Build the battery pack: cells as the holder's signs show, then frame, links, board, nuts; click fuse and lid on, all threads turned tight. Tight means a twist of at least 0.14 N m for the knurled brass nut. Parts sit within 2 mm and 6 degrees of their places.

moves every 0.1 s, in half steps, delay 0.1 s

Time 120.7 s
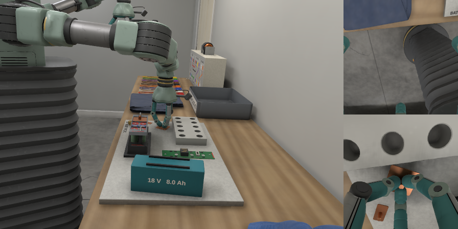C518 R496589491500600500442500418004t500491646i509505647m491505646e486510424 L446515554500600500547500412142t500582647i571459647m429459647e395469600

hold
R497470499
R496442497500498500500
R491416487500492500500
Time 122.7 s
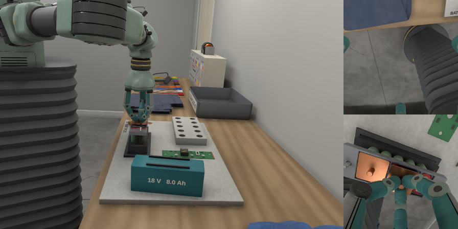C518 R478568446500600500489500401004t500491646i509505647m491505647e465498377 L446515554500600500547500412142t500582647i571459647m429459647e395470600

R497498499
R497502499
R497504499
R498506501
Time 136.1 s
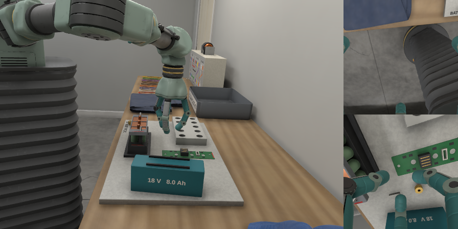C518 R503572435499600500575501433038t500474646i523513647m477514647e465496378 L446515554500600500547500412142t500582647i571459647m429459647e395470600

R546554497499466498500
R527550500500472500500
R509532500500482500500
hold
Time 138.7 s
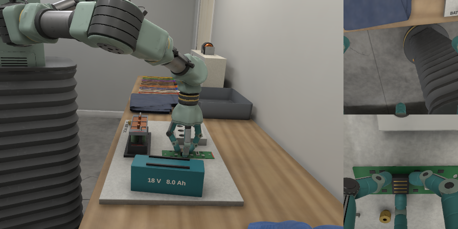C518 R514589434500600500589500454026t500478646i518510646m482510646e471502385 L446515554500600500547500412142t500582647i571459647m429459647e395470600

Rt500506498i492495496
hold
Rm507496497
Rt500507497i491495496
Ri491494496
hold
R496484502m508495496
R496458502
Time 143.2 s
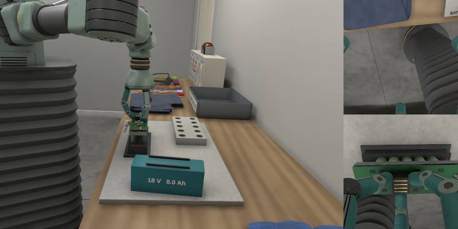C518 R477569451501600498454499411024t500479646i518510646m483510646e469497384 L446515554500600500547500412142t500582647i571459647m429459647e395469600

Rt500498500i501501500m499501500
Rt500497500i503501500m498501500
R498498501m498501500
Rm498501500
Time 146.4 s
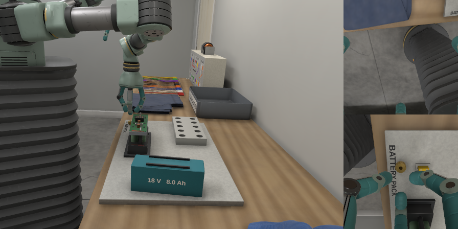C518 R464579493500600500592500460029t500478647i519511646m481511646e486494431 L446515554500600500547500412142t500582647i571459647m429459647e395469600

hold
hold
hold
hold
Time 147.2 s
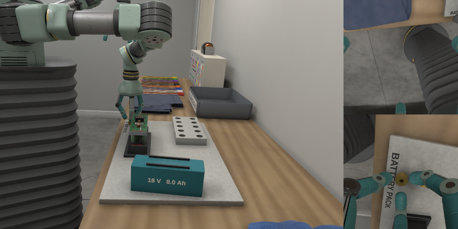C518 R464586493500600500596500471029t500478647i519511646m481511646e486498433 L446515554500600500547500412142t500582647i571459647m429459647e395469600

R497516499
R497510499
hold
hold
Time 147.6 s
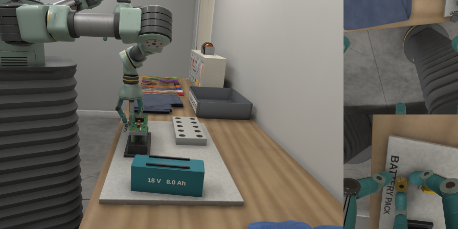C518 R464589493500600500596500471029t500478647i519511646m481511646e486500434 L446515554500600500547500412142t500582647i571459647m429459647e395469600

hold
Rt500505500i497498500m504497500
hold
Rt500505500i496498500m504497500
Rt500505500i496498500m504498500
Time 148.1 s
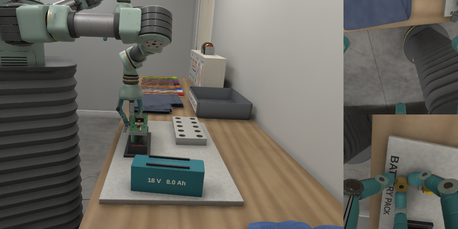C518 R464589493500600500596500471022t500482647i517510646m484509647e486501434 L446515554500600500547500412142t500582647i571459647m429459647e395469600

Ri496498500
Rt500501500i498499500m501500500
Rt500503498i496498498m505497497
Rt500507496i492495495m509494495
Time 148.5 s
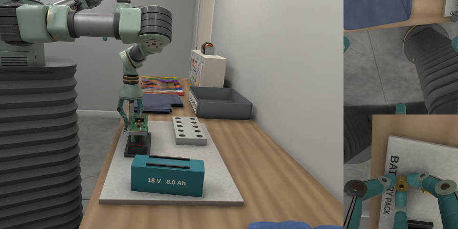C518 R464589493500600500596500471018t500484647i515509647m485509647e486501434 L446515554500600500547500412142t500582647i571459647m429459647e395469600

Rt500509496i489494494m511493494
Rt500508496
Ri491494495
Rm511495494
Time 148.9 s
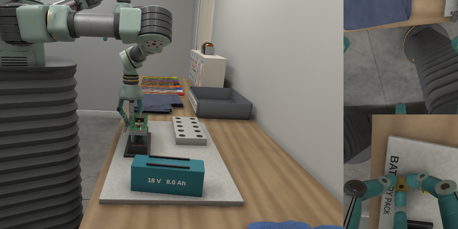C518 R464589493500600500596500471015t500486646i514509646m486507646e486501434 L446515554500600500547500412142t500582647i571459647m429459647e395469600

hold
hold
hold
hold
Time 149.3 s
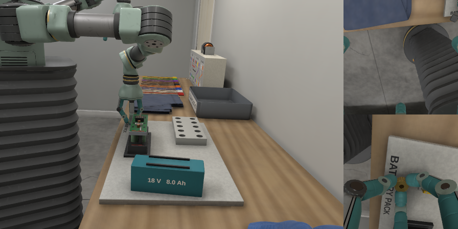C518 R464589493500600500596500471015t500485646i515508646m487508646e486501434 L446515554500600500547500412142t500582647i571459647m429459647e395469600

R499498498
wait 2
R500478496500486500500
R502460490500472500500
R505446482500460500500i490495495m509494495
R507446474500458500500
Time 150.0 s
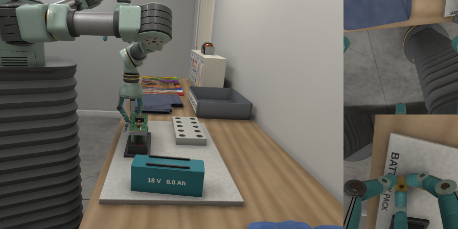C518 R464586493500600500598500479015t500485646i515508646m487508646e486498432 L446515554500600500547500412142t500582647i571459647m429459647e395469600

R511450468500458500500
R514454462500458500500
R516460456500456500500
R518462455500456500500
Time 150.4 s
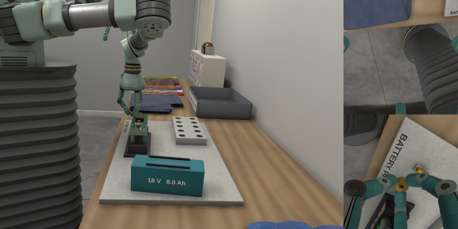C518 R466577487500600501600500505015t500485646i514508646m487507646e485490425 L446515554500600500547500412142t500582647i571459647m429459647e395469600

R518464455500456500500
R517466454498458501500
R517466454498458501500
R519468453499458498500
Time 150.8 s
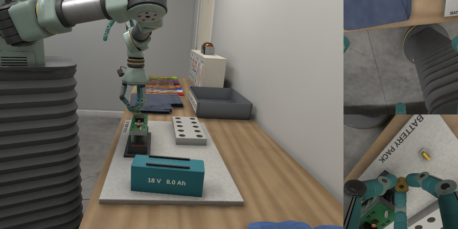C518 R470571479500600501595500532015t500485646i514508646m487507646e482484415 L446515554500600500547500412142t500582647i571459647m429459647e395469600

R519468453499456498500
R518474451499456498500
R516484456500460500500
R514496464500466500500e488512462
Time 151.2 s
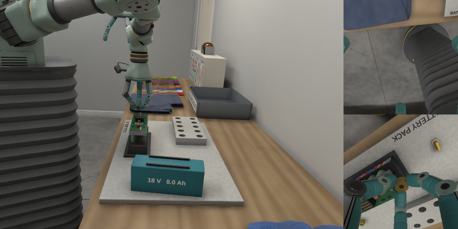C518 R474566470500600501582500557015t500485646i514508646m487507646e477480405 L446515554500600500547500412142t500582647i571459647m429459647e395469600

R509502478e495514480
Re500512496
R499498498497498499500
R496496502
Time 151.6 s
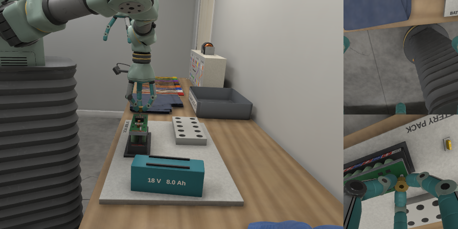C518 R476566465500600501573500568015t500485646i514508646m487507646e475481399 L446515554500600500547500412142t500582647i571459647m429459647e395469600

Ri490493494m510496495
hold
R496500502
R497502504
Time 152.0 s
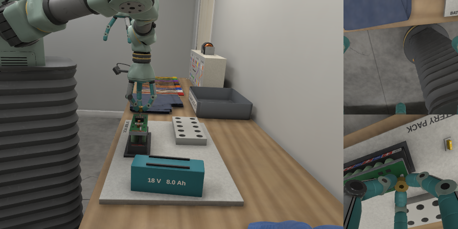C518 R476566465500600500573500569015t500485646i514508646m487508646e475481400 L446515554500600500547500412142t500582647i571459647m429459647e395469600

R497506504
R496508502
R496510500501500502500
R497508499
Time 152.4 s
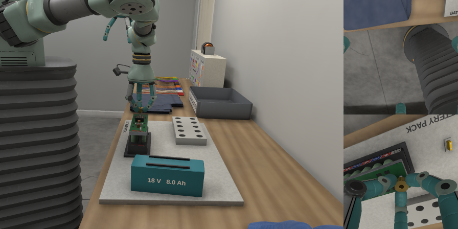C518 R476567466500600500573500569015t500485646i515508646m487508646e476482400 L446515554500600500547500412142t500582647i571459647m429459647e395469600

R497496499500500500500
hold
R496492502
hold
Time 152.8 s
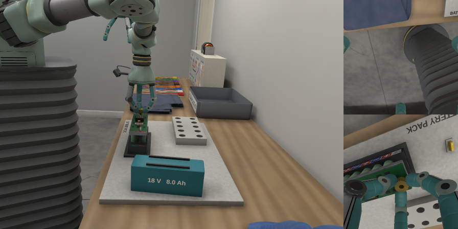C518 R476567465499600500573500569015t500485646i514508646m487508646e476482400 L446515554500600500547500412142t500582647i571459647m429459647e395469600

Ri490495495m509494495
hold
hold
R498494501
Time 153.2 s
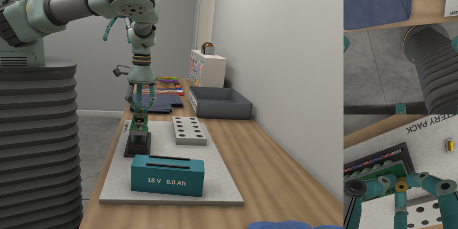C518 R476567465500600500573500569015t500485646i514508646m486507646e476482400 L446515554500600500547500412142t500582647i571459647m429459647e395469600

R498490501
hold
R496492500
hold
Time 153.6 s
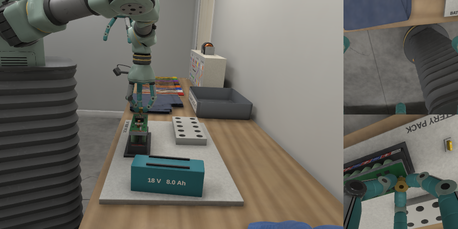C518 R476567466500600500573500569015t500485646i514508646m486507646e476482400 L446515554500600500547500412142t500582647i571459647m429459647e395469600

hold
hold
R498498501
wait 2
R498502501
R497508499
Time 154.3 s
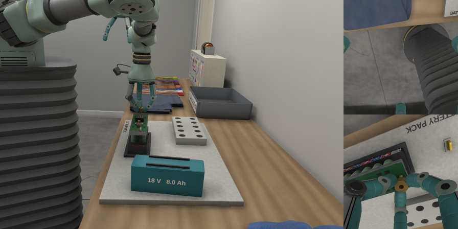C518 R476566466500600500573500569015t500485646i514508646m486507646e476482400 L446515554500600500547500412142t500582647i571459647m429459647e395469600

R497510499
R497508499
Ri491494495m510496495
hold
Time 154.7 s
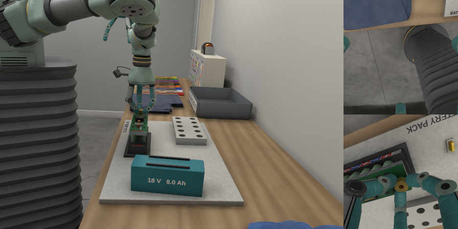C518 R476568465499600500573500569015t500485646i514508646m486507646e476483400 L446515554500600500547500412142t500582647i571459647m429459647e395469600

hold
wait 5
R496498502500548500500
R496498502500594500500
R496498502502628499500
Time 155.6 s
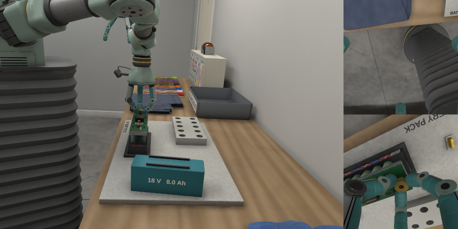C518 R476568465499600500582501557015t500485646i514508646m487508646e476483400 L446515554500600500547500412142t500582647i571459647m429459647e395469600

R496498502502632499500
R496498502500634500500
R496498502500634500500
R497498504500634500500e504516503
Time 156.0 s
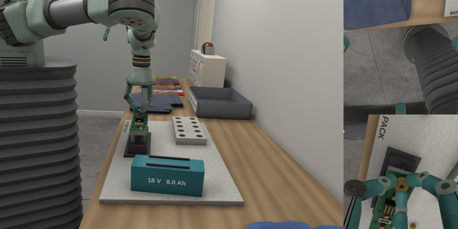C518 R476568465500600501597501477015t500486646i515508646m487508646e476488398 L446515554500600500547500412142t500582647i571459647m429459647e395469600

R497498504499634498500i490495495m509494496
R497496504500634500500
R497498504500634500500
R498498501500634500500
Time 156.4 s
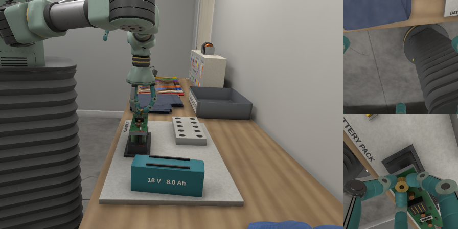C518 R476568466500600500548500412015t500486646i514508646m487509646e477491398 L446515554500600500547500412142t500582647i571459647m429459647e395470600

R498498501500634500500
R498498501500636500500
R498498501500636500500e503518501
R498498501498634501500
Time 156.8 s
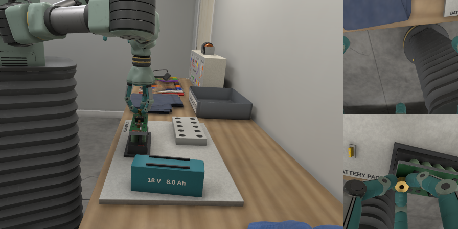C518 R476568466500600500466500406015t500486646i515508646m487508646e477496397 L446515554500600500547500412142t500582647i571459647m429459647e395470600

R498498501498634501500i489494495m509493495
R498498501500634500500
R498498501499634498500
R498498501499634498500
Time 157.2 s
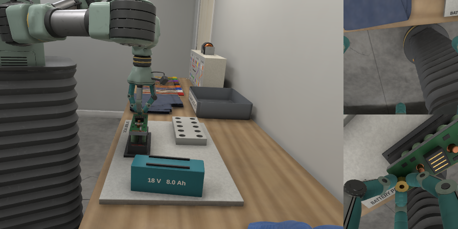C518 R476568466500600500407500463015t500486646i515508646m487508646e477499397 L446515554500600500547500412142t500582647i571459647m429459647e395469600

R498498501500634500500
R497498499500634500500e499520498
R497498499500634500500
R497498499500634500500
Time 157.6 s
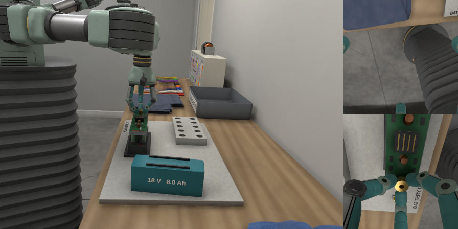C518 R477569466500600500411500545015t500486646i515508646m487508646e477504396 L446515554500600500547500412142t500582647i571459647m429459647e395469600

R497498499500634500500
R496498500500634500500
R496498500500626500500
R496498502500588500500e501512502
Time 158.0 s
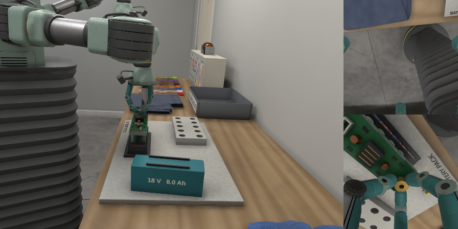C518 R477569466500600500475500597015t500485646i515508646m487507646e477508395 L446515554500600500547500412142t500582647i571459647m429459647e395470600

hold
hold
hold
R498498501500500500500
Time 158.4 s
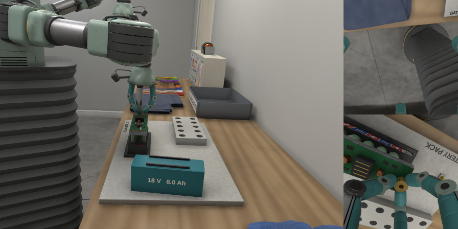C518 R476569465500600500502500600015t500485646i514508646m487507646e477509395 L446515554500600500547500412142t500582647i571459647m429459647e395469600

Rt500506497i492497496m507496496
Rt500502499i497499499m502498499
Rt500499500i501500500m499500500
Rt500498500i502501500m498501500
Rt500498500i502501500m498501500
hold
R496496500i500501500
R496484500i499500500m499501500
R496472500499492498500t500499500
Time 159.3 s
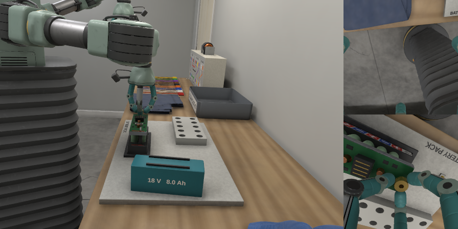C518 R477569466499600500503500600021t500482646i517509646m484508646e477509395 L446515554500600500547500412142t500582647i571459647m429459647e395469600

R496474502501454497500
R496486502500408500500
R496496502500376500500
R498498501500366500500
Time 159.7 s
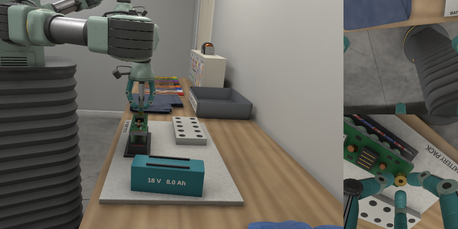C518 R476565466500600501477499597022t500481646i516509646m484509646e477507395 L446515554500600500547500412142t500582647i571459647m429459647e395469600

R498498501500366500500
R498496501500370500500
R496496502500396500500e503480505
R496496500500426500500
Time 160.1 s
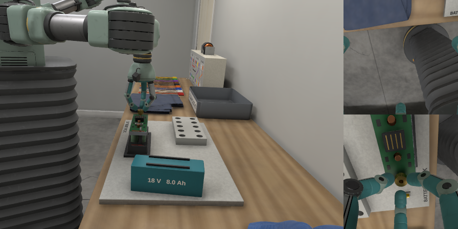C518 R477565466499600500413499549022t500481646i516509646m484509646e477503395 L446515554500600500547500412142t500582647i571459647m429459647e395469600

R497498499500448500500
R497498499500456500500
R498498501500456500500
R496496502500456500500
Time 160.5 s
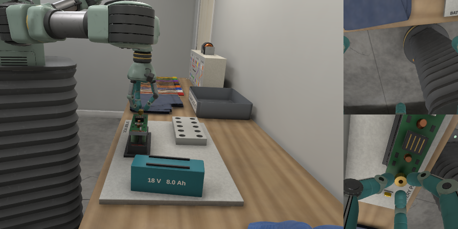C518 R476565466499600500400499509022t500481646i516509646m484509646e477501396 L446515554500600500547500412142t500582647i571459647m429459647e395469600

R496498502500456500500
R496496502501456497500
R498498501501456497500
R497496499500456500500
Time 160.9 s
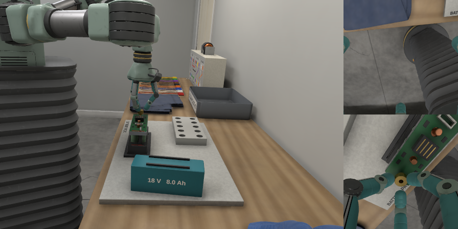C518 R476565466499600500402499481022t500481646i516509646m484509646e477500396 L446515554500600500547500412142t500582647i571459647m429459647e395469600

R497498499500456500500
R498496501500450500500e502486508
R496498502500424500500
R496496502500400500500
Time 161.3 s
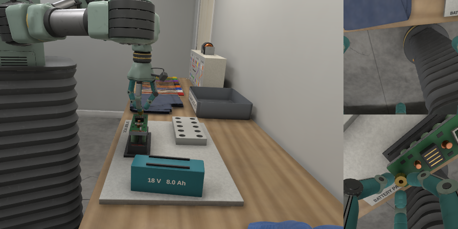C518 R476565466500600500411500454022t500481646i516509646m484509646e477498396 L446515554500600500547500412142t500582647i571459647m429459647e395469600

R496496502500406500500
R496496502500428500500
R496498500500448500500
R497498499500454500500
